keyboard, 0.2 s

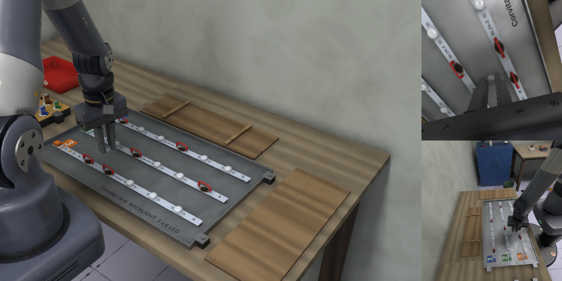R -245 592 884, 0 100 1, -74 1 -67, 16. Base. Camera 640, 0 55 84, 100 -1 0

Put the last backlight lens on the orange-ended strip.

> a45 w15 q4 x15
